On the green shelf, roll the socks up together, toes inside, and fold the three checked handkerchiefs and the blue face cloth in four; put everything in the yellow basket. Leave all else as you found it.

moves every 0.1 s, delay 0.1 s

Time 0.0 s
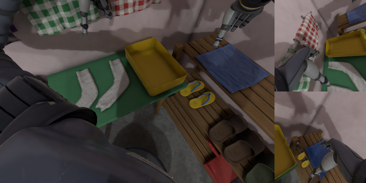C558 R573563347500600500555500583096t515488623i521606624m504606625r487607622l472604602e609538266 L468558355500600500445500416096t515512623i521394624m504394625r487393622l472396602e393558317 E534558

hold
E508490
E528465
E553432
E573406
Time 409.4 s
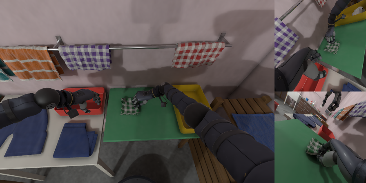C550 R502671364466594497406466494000t516543622i521558625m504557625r487554622l472555609e558597304 L447630335505600507441509420043t515482624i521424625m503424626r488423621l473422610e371570260 E500550

R499478498
R499477498
R501475498500502499500
R503473498500504499500
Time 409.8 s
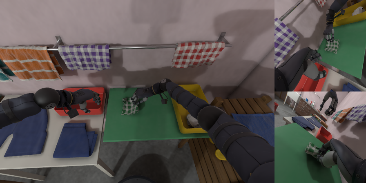C550 R501662364466594498406466494000t516543621i521558625m504557625r487553622l472555609e570598303 L447629335505600507441509420043t515482624i521424625m503424626r488423621l473422610e371570260 E500550

R505472498500506499500
R506470498500507499500e530490497
R507469498500507499500
R509471498500507499500
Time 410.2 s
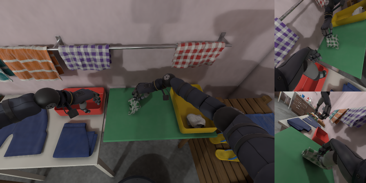C550 R503650363468595501405468502000t516543621i521558625m504557625r487553622l472555609e583596301 L447629335505600507441509420043t515482624i521424625m503424626r488423621l473422610e371570260 E500550

R512474499499508499500
R516478499499510498500
R520481499499512498500
R523484499499514498500
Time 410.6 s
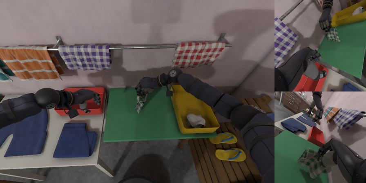C550 R509638362471596504406470515000t516543621i521558625m504557625r487553622l472555609e595591299 L447630335505600507441509420043t515482624i521424625m503424626r488423621l473422610e371570260 E500550

R525486499499514498500
R526488499499514498500e527483489
R526489500499515498500
R526488501499515498500
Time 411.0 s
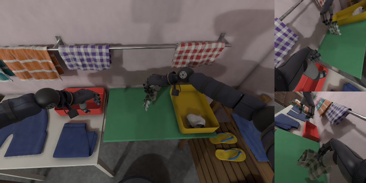C550 R520632362475596509410474535000t516543621i521558625m504557625r487553622l472555609e607584294 L447630335505600507441509420043t515482624i521424625m503424626r488423621l473422610e371570260 E500550

R527488500498515498500
R527489500498515498500
R527491500499514498500
R528492501499514498500
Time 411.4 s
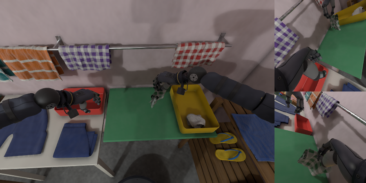C550 R532627363481597512420477556000t516543621i521558625m504557625r487553622l472555609e617578289 L447630335505600507441509420043t515482624i521424625m503424626r488423621l473422610e371570260 E500550

R529493502500515499500
R530496502501515500500
R531499502501515500500
R531500503501515501500
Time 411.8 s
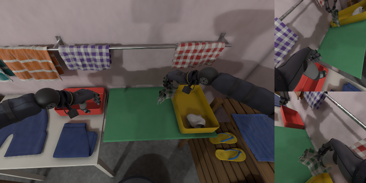C550 R545624364485598516434478572000t516543621i521558625m504557625r487553622l472555609e624575282 L447630335505600507441509420043t515482624i521424625m503424626r488423621l473422610e371570260 E500550

R531500503501515501500
R531500503501515501500
R532500503502515500500
R532500503502515500500
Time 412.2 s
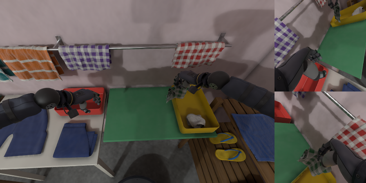C550 R559624365488597521453476585000t516543621i521558625m504557625r487553622l472555609e628575274 L447630335505600507441509420043t515482624i521424625m503424626r488423621l473422610e371570260 E500550

R530501503501515501500
R529502504501515501500
R526505507502513500500e503500494
R522509509503510500500
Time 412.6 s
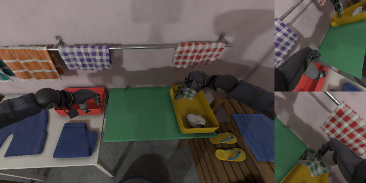C550 R573624367492596525474474593000t516543621i521558625m504557625r487553622l472555609e631575269 L447630335505600507441509420043t515482624i521424625m503424626r488423621l473422610e371570260 E500550

R518511511504508501500
R515515513504507501500
R513516515504506500500
R512517515504505500500
